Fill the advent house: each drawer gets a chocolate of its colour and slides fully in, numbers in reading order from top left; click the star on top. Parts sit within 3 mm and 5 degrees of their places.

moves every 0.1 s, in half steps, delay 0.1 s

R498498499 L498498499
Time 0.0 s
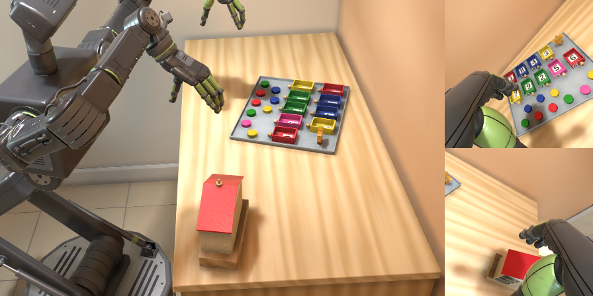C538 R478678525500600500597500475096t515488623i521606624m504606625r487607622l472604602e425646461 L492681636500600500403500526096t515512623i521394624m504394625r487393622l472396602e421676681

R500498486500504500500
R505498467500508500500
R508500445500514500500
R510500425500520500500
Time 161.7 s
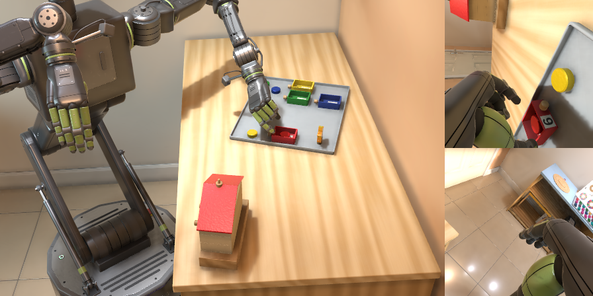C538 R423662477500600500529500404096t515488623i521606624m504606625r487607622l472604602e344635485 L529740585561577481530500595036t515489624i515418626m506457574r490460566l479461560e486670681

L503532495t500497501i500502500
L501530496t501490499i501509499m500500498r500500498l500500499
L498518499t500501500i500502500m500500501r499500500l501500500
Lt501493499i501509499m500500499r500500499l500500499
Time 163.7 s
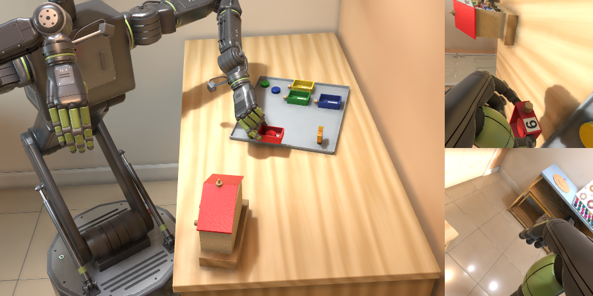C538 R423662477500600500529500404096t515488623i521606624m504606625r487607622l472604602e344635485 L515736568562577481529500596029t515483624i516424625m506455563r490458556l478458551e498674669

L436492420498496499500
L431494417
L427494416500498500500e560490359
L423492418500498500500e545490349
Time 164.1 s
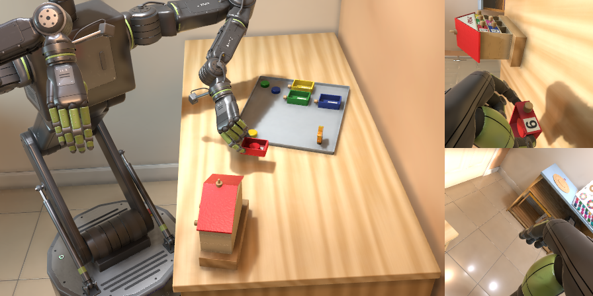C538 R423662477500600500529500404096t515488623i521606624m504606625r487607622l472604602e344635485 L502735551562576482527500596029t515483624i516424625m506455563r490458556l478458551e511673644

L419492420500496500500e530494343
L417494424
L417494426498498499500
L418492429498498499500
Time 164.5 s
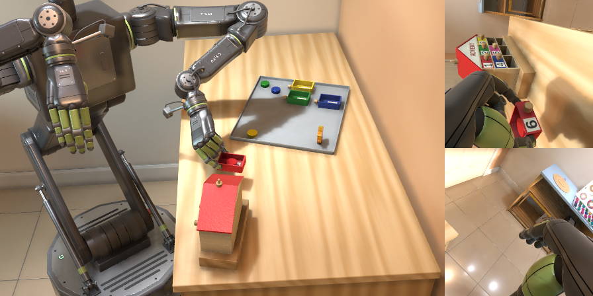C538 R423662477500600500529500404096t515488623i521606624m504606625r487607622l472604602e344635485 L485734534563576484525500597029t515483624i516424625m506455563r490458556l478458551e514673611

L417494434500498500500t503476495r500499499e469506365
L420494433500498500500e457502371
L424494431500498500500
L432494429500498500500
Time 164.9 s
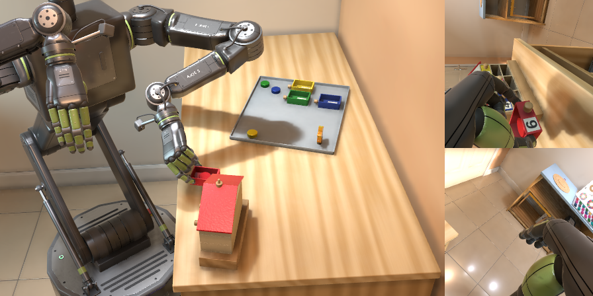C538 R423662476500600500529500404096t515488623i521606624m504606625r487607622l472604602e344636485 L468733519564576485523500597029t515483624i516424625m506455563r490457556l478458551e506675583

L440490425498496499500
L450494417e444504423
L459494411500498500500e441502431
L472494406e446502444
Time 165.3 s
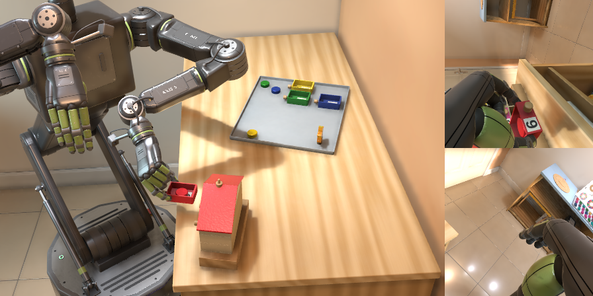C538 R423662477500600500529500404096t515488623i521606624m504606625r487607622l472604602e343635485 L456732501564575487521499598029t515483624i516424625m506455563r490457556l478458551e494676566

Re503504499 L485496405500498500500e452502453
L507492408e460496463
L521496423
L533490448497500501500
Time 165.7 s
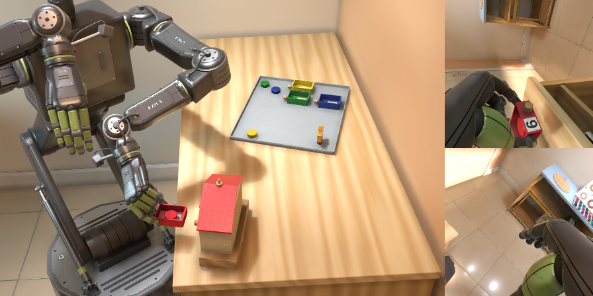C538 R423662476500600501529501404096t515488623i521606624m504606625r487607622l472604602e344636485 L454732481565575489519498598029t515483624i516424625m506455563r490457556l478458551e484676558

L537494474
L527498492
hold
hold
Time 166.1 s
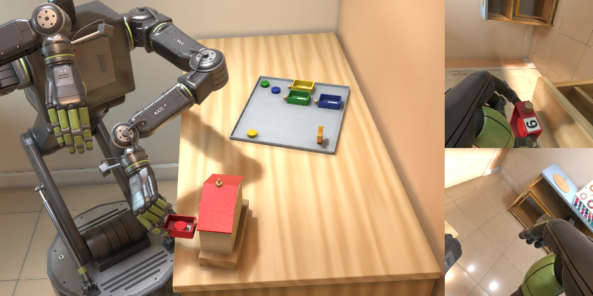C538 R423662476500600500529500404096t515488623i521606624m504606625r487607622l472604602e344636485 L460731475565575489518499598029t515483624i516424625m506455563r490457556l478458551e485676558

hold
hold
hold
L505498503
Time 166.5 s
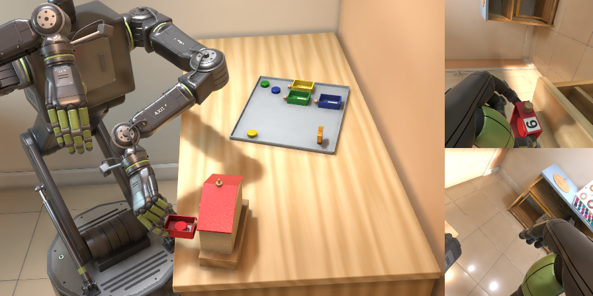C538 R423662476500600500529500404096t515488623i521606624m504606625r487607622l472604602e344636485 L459731475565575488519499598029t515483624i516424625m506455563r490457556l478458551e485676558

hold
L502498504
hold
hold
L507498500
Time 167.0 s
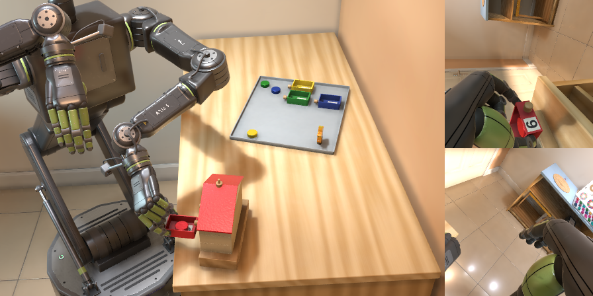C538 R423662476500600500529501404096t515488623i521606624m504606625r487607622l472604602e344636485 L460731475565575488519499598029t515483624i516424625m506455563r490457556l478458551e486676559

L516498499
L520498499
L518498498
L516498499
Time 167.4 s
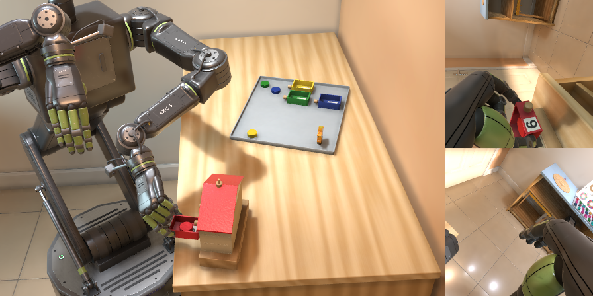C538 R423662476500600500529501404096t515488623i521606624m504606625r487607622l472604602e344636485 L464731474565575488519499598029t515483624i516424625m506455563r490457556l478458551e487676560

L513498499
L509498501
hold
hold
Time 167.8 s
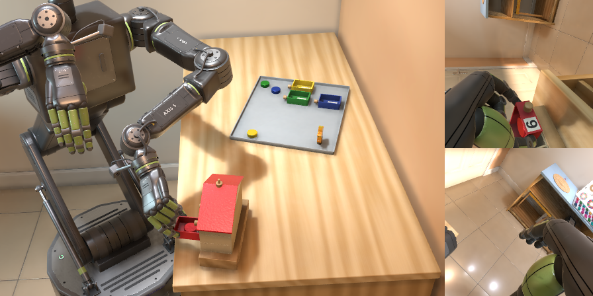C538 R423662476500600500529500404096t515488623i521606624m504606625r487607622l472604602e344636485 L465732474565575488519499598029t515483624i516424625m506455563r490457556l478458551e488676560

hold
L519498501
L537498496
L538498494
L528498498t501482497i501518497e505494503
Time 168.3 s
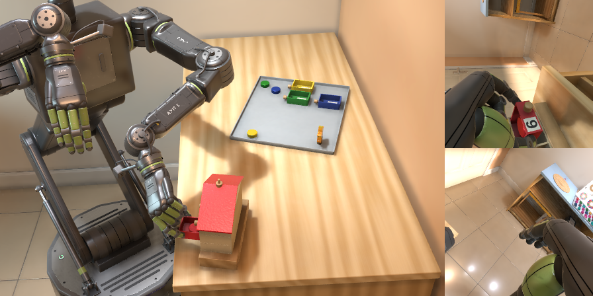C538 R423662476500600500529500404096t515488623i521606624m504606625r487607622l472604602e344636485 L470732473565575488519499598029t515483624i516424625m506455563r490457556l478458551e490676562

L514498500t500494499i500506499
Lt500501500i500499500
Lt500503500i501497500
Lt500504500i501496500
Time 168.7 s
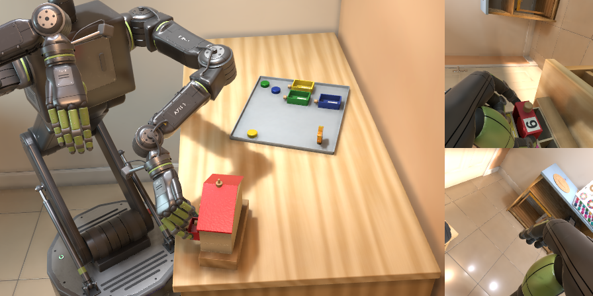C538 R423662476500600500529500404096t515488623i521606624m504606625r487607622l472604602e343635485 L473732473565575488519499598032t515485624i515422625m506455563r490457556l478458551e490675563

hold
Li500498500m500501502r500501501l500501501
Lm500501505r500501502
L498498503i499499500m500500506r500500505l501502505
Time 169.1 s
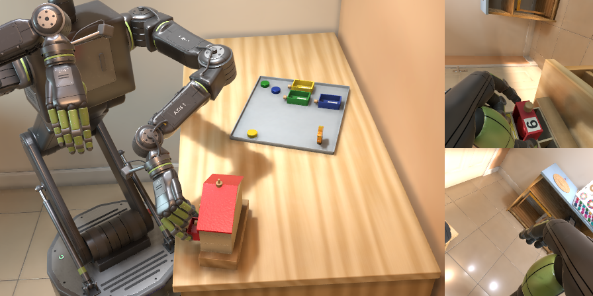C538 R423662476500600500529501404096t515488623i521606624m504606625r487607622l472604602e343635485 L473732473565575488519499598036t515489624i516419625m506455564r490458556l478459551e490675562

L485498507m500500506r500501504l501501504
L471500514m500500505r500502507
L461502529499500497500m500501505r500501505l500500502
L463504540499500494500r500500504
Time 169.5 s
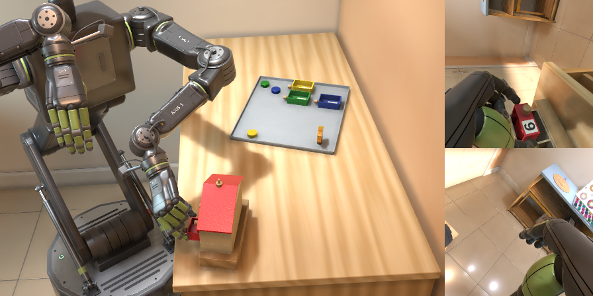C538 R423662476500600500529501404096t515488623i521606624m504606625r487607622l472604602e343635485 L469732474565575488519499598037t515489624i515418625m506456572r490460563l479460556e489676562

L481502538499500494500r500500502l500500502
L502500528
L514500515l500500502
L522498503
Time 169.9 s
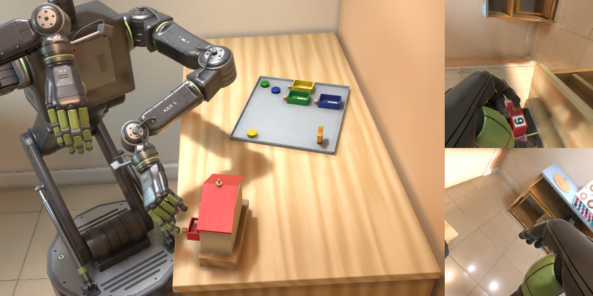C538 R423662476500600500529500404096t515488623i521606624m504606625r487607622l472604602e344635485 L466733481567573488519499598036t515489624i515418625m506456574r490460566l478460558e491677564

L531498497l501500501
L534498497
L527498496e507492507
L518498498
